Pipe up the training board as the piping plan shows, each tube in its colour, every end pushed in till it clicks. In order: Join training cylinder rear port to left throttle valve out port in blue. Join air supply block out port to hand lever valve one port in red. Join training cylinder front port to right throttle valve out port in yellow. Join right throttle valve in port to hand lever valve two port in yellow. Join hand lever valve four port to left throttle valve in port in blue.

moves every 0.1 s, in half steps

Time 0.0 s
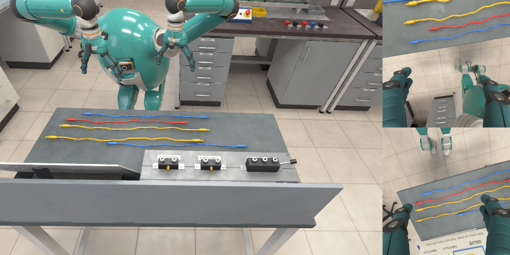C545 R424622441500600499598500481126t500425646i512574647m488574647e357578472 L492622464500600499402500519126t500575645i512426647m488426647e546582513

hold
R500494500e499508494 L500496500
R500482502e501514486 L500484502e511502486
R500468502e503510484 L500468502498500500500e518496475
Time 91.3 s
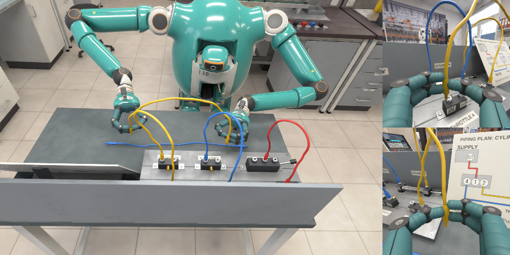C545 R462640383525528407404497473003t500489628i512509630m488510630e395596483 L542640378462491408407504538003t500510628i512490630m488489630e637636446

R554502496481532497500 L519496489502456498500
R550502497482532499500 L519498489502456498500
R548502497484532500500e560634453 L519498489502456500500
R546502497484532500500e573626457 L519498489502456500500e434528489
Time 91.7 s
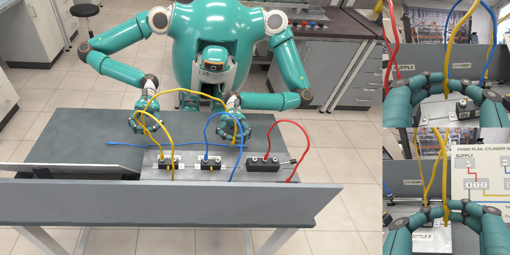C545 R473640383502515401400496497003t500489628i512509630m488510630e404624472 L547639375495494400400504505003t500510628i512490630m488489630e625644445

R544504498484530500500 L521500489502456500500e432522490
R544502498484528502500 L521498489502456500500e433524495
R550506497486526502500 L527500488502460502500e441530508
R558506496488524502500 L534502485502464502500e454532519
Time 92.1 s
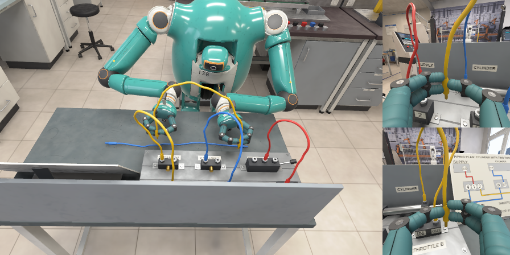C545 R482641382481503402402496519003t500489628i512509630m488510630e423645463 L553640373527496404404504473003t500510628i512490630m488489630e611650445

R563506491490518501500 L544504484502472500500e475528524
R564510483494512501500 L552508484502482500500e503518520
R552512468496506503500 L549506487500490500500
R532514455 L537504489500496500500
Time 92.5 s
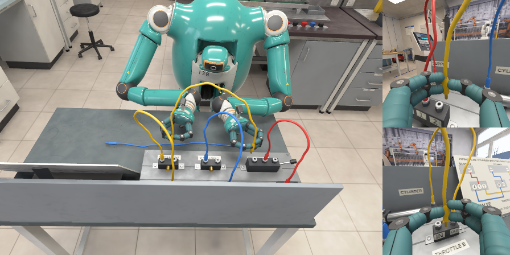C545 R495643378471498404404496529003t500489628i512509630m488510630e441653455 L564641370542498409409504458003t500510628i512490630m488489630e610654449

R512512454500500500500 L521502493
R499508462
R497504476 L502500500
R497502490
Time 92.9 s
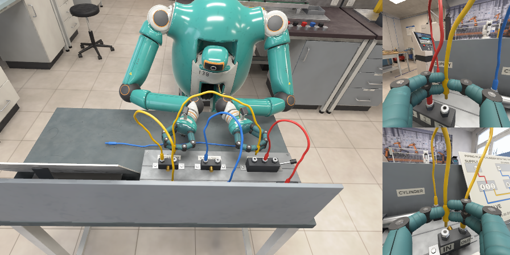C545 R496644369470498405405496530003t500489628i512509630m488510630e444652452 L567641369542498409409504458003t500510628i512490630m488489630e612654449

hold
R500500500
hold
L500502500e503490492
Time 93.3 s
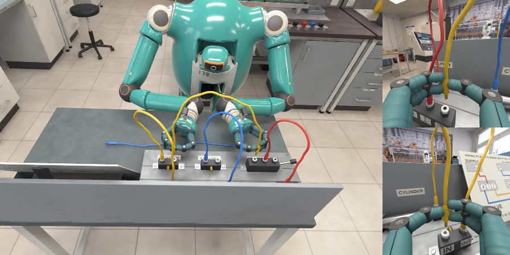C545 R496644369471498404404496529003t500489628i512509630m488510630e444652452 L567641369542498409409504458003t500510628i512490630m488489630e612654449

Le510472474
Le515460464
L500502500e515456462
Le509462466
